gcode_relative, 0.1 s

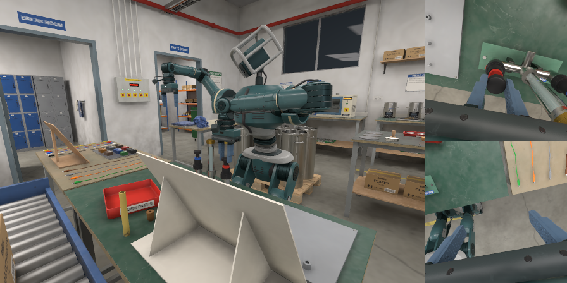R 285 -437 362, 0 0 -100, 0 -100 0, 110. L 393 84 162, 1 -1 -100, 0 -100 1, 30. Base. Camera 984 591 395, -70 -68 -20, -70 72 -2

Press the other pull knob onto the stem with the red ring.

T2 G91 G1 X0.0 Y0.2 Z2.7 A0.0 B0.0 C0.0 S19.1
